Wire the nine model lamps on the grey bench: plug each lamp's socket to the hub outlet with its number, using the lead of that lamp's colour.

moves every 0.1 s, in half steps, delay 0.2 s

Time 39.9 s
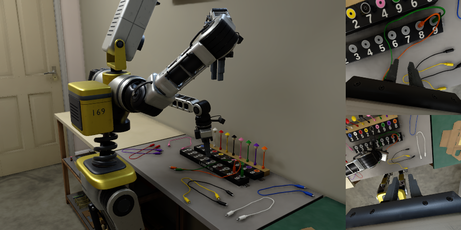C516 R544546536500600500556500417025e535507466 L540637575511599501506500400025e481578624

L456506521500508537500
L456506521500508537500
L456508521502506536500
L459512518502506536500
L462520515502508536500
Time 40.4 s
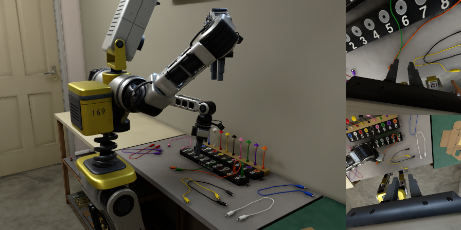C516 R544547536500600500556500417025e535507466 L528638580477597500499500400025e482579623

L466528514504508536500e517502465
L476540510504508534500e523500449
L487546507503506532500
L493544504504506524500
L497536503504504516500
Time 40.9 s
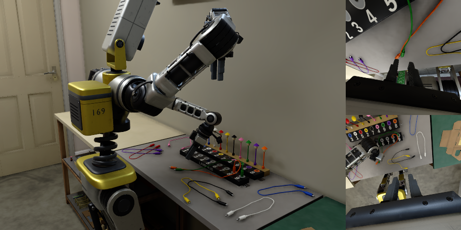C516 R544546536500600500556500417025e535507466 L518645584446584504492500400025e486580614

L500520502502502508500
hold
hold
hold
L480504503500496500493
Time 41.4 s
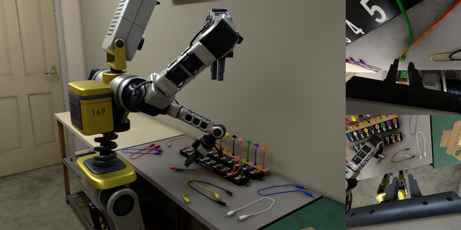C516 R544547536500600500556500417025e535507466 L517652584434575507489500401025e489584600

L460508505500492500500
L458512506500492498500
L466514504500494498500
L480518503500496500500
L494520499
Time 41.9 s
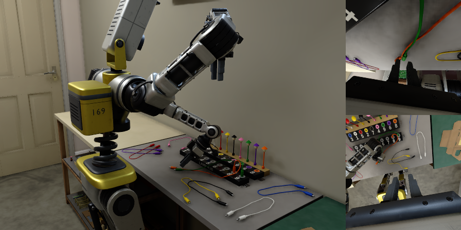C516 R544547536500600500556500417025e535507466 L511654585435576505493500400018e485586610

L501514494
L500504490
L499500488
L499500488
L499500488
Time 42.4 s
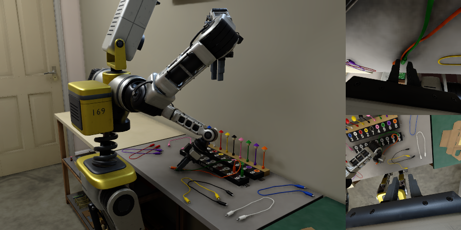C516 R544547536500600500556500417025e535507466 L508658584435576503495500400018e483589611

L499500488
L501502494
L500504500
L501508504
L501512504
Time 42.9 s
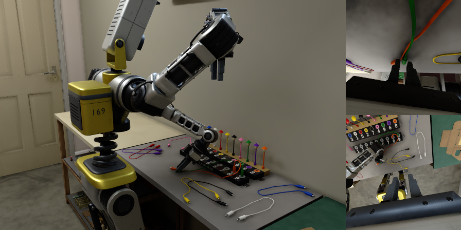C516 R544547536500600500556500417025e535507466 L508658581435576503495500400018e484589609

hold
hold
L500506500
L498506500500500500482
hold
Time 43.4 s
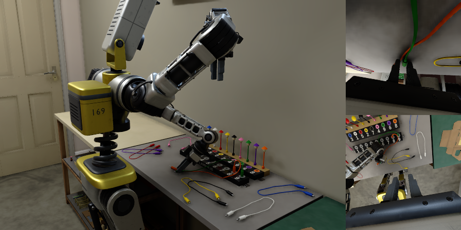C516 R544546536500600500556500417025e535507466 L508659582435576504495500400018e484590608

hold
hold
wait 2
L500488500
L500472500500500500500e504482518
L500466502e505478519
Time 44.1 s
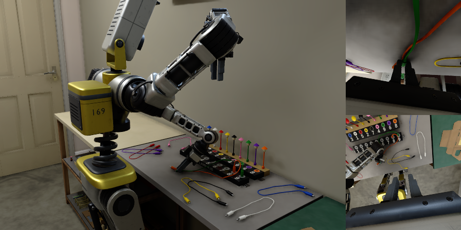C516 R544547536500600500556500417025e535507466 L508659582435576504495501400011e484590608

L500468500e502476518
L500478500
hold
hold
hold
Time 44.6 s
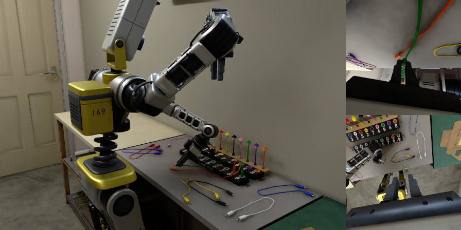C516 R544546536500600500556500417025e535507466 L508652582435576504495501400011e485585613

L504486501501498496500
L509470502501498494500e505472519
L515456503498498492500e507456523
L519448502499498488500e504458526
L521444501499498486500e500462527
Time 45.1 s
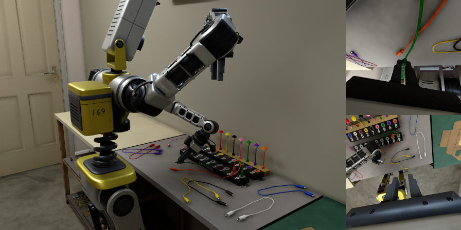C516 R544547536500600500556500417025e535507466 L509648582437577504496502400011e485582615

L527442502498498484500e499462523
L538442503499496478500e499460523
L548444503498494474500e499458521
L555454506499494469500
L561468506498494466500
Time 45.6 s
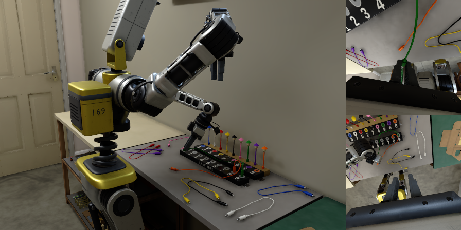C516 R544547536500600500556500417025e535507466 L517632583452588502499501400011e485571621

L565484507500494465500
L567494507500494465500
L567500505500496465500
L565502507500496465500
L565502507502494465500
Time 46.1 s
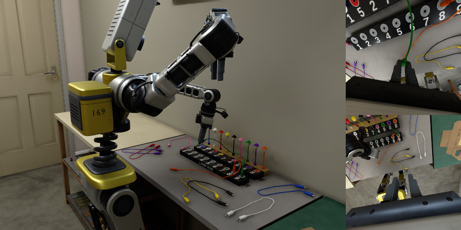C516 R544547536500600500556500417025e535507466 L535625586482598500505501400011e485564625

L567504507502494465500
L567504505502494465500
L565504505502494465500
L565502507502494465500
L565502507502494465500
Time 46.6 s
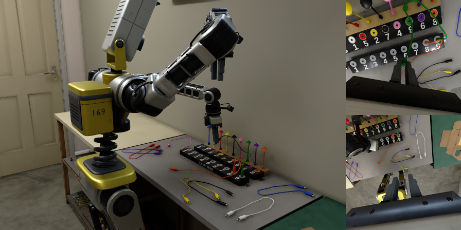C516 R544547536500600500556500417025e535507466 L553626588515599502511501401011e484564625

L565506505504494464500
L563510506504494464500
L559518507504494464500
L555526506504494466500
L544538504505494468500
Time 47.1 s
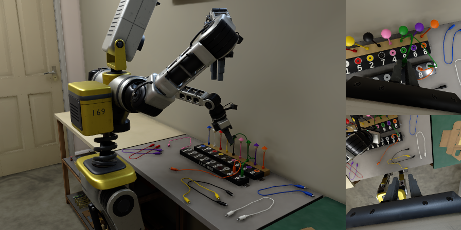C516 R544547536500600500556500417025e535507466 L571628590546588508516500401011e485568623

L534544504505494470500
L523546503505496476500
L513546503504498483500
L506544501503498485500e495528487
L504540499501498487500
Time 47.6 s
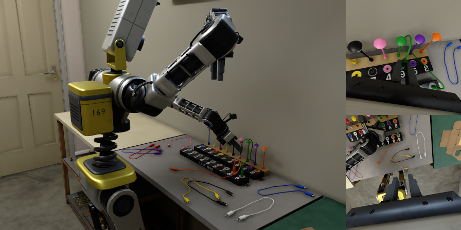C516 R544547536500600500556500417025e535507466 L581639592567573515521500402011e485577619

L502532501502498491500
L502526501501498494500
L502514501
L500504500
hold
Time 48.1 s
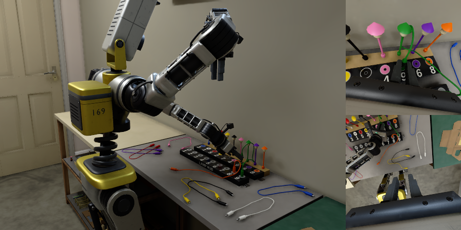C516 R544547536500600500556500417025e535507466 L582648592573566517523500403011e483585615

hold
L498506500502500500500
L499510502
hold
L500502500
L500500498
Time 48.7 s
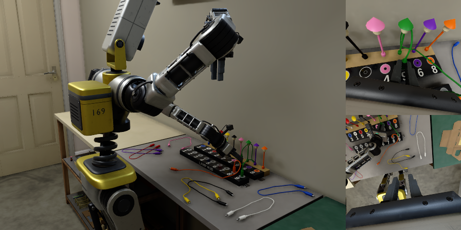C516 R544547536500600500556500417025e535507466 L582650592573566518523501403011e483586615

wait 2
L500502500
L500506500
L500508500
L500508500
L500510500
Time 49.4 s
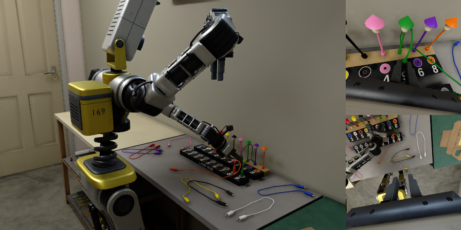C516 R544547536500600500556500417025e535507466 L582650592573566517523501403011e483586614

hold
L498506500
L498506500
L498508500
hold
hold
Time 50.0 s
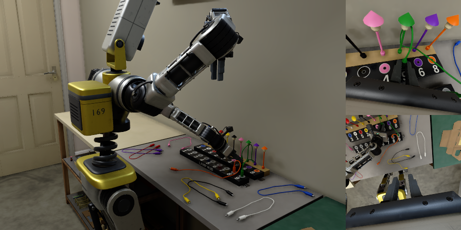C516 R544547536500600500556500417025e535507466 L582651592574565518523501403011e483587614

L498508500
hold
L500506500
L500506500
L500508500
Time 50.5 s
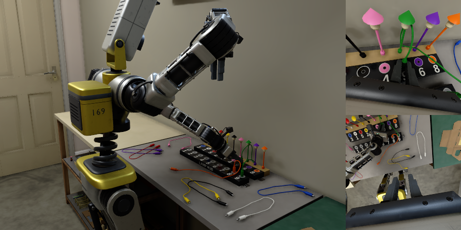C516 R544547536500600500556500417025e535507466 L582652592574565518523501403011e483588613

hold
L500508500
L500510500
L498512500500500500500
L499514502
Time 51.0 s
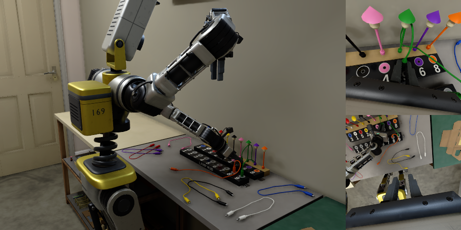C516 R544546536500600500556500417025e535507466 L582652592574565518523501403011e483588613

L500516502
L499518502
L499520502500498500500
L499524502
L499526502
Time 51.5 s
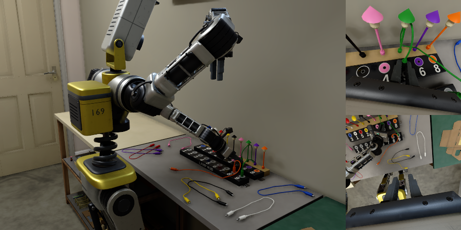C516 R543546536500600500556500417025e535507466 L582652592575564518523501403011e483588613

L497528503500500502500
L497530505
L497532505
L497534505499498504500
L497536505500498502500
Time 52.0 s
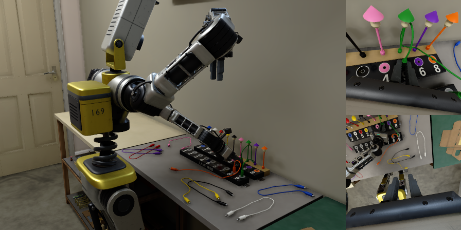C516 R543546536500600500556500417025e535507466 L582652592577561519523502403011e482589613

L497538505
L496540507499498504500
L496542507499498504500
L496544507501500504500
L496546507499500504500
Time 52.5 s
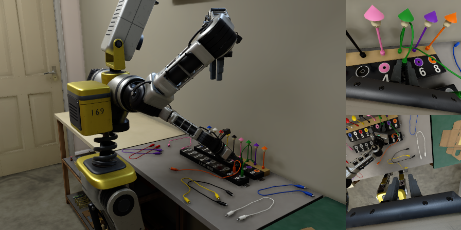C516 R543546535500600500556500417025e535507466 L582652592579558520523502403011e481591612

L496546507499498504500
L496548509499498504500
L498548509499498502500
L496548509499498504500
L496548509498498509500
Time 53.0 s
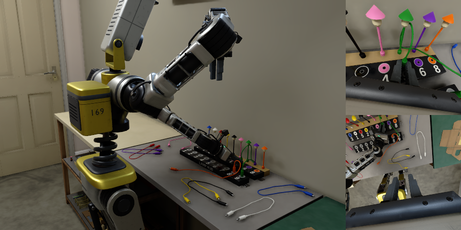C516 R543546535500600500556500417025e535507466 L582653592583553520523502403011e480593612

hold
hold
L504506501500500500500
hold
hold
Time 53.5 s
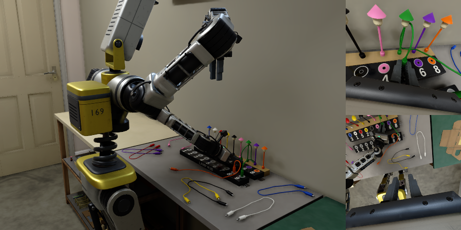C516 R543546535500600500556500417025e535507466 L582653592584550520523501403011e480594612

hold
hold
L504504501
L504502501
hold
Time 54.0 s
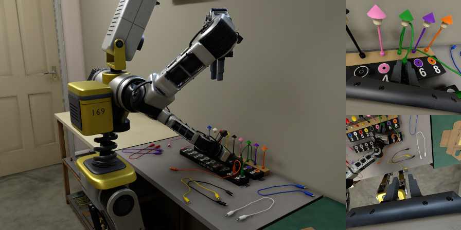C516 R544546536500600500556500417025e535507466 L582653592584550521523502403011e479594613

hold
L500500500
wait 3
L502500500500500500514
hold
hold
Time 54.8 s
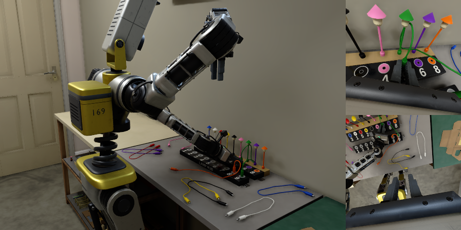C516 R544546536500600500556500417025e535507466 L582653592584550520523502403011e479594613

hold
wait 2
L492488500499500504500
L483474498498502509500
L471460499497504513500
L459454499496504517500
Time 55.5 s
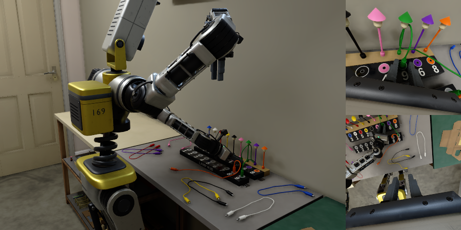C516 R544546536500600500556500417025e535507466 L581650592583552520523501403025e479593614

L448450506496504519500e489452560
L439452512497504521500e486448561
L431456520497504523500e477450561
L426460528495504524500e466452564
L420464535495506524500e459450563
